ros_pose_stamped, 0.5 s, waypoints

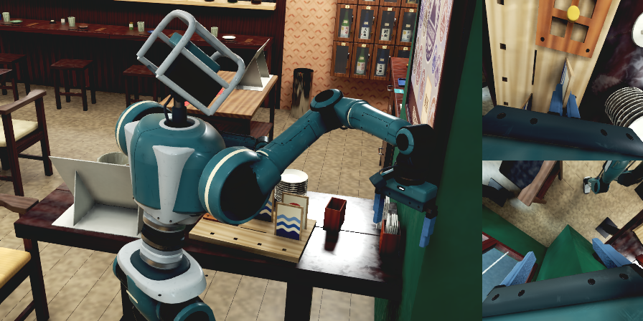R 257 -524 1202, 0 0 -100, 0 100 0, 110. L 518 222 867, 1 0 -100, 86 51 1, 4. Base. Camera -639 -1062 1800, 58 70 -41, 78 -63 3
right_pose: {position: {x: 0.2568, y: -0.5242, z: 1.2019}, orientation: {x: 0.000, y: 1.000, z: 0.000, w: 0.002}}
right_gripper: {position: 0.1100}
left_pose: {position: {x: 0.5175, y: 0.2222, z: 0.8668}, orientation: {x: 0.493, y: 0.870, z: 0.003, w: 0.003}}
left_gripper: {position: 0.0037}
base: {forward: 0.0000, left: 0.0000, turn_left: 0.000}

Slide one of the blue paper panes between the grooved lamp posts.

left_pose: {position: {x: 0.5142, y: 0.2266, z: 1.0483}, orientation: {x: 0.482, y: 0.876, z: 0.000, w: 0.002}}
left_gripper: {position: 0.0003}
base: {forward: -0.0003, left: 0.0000, turn_left: 0.000}
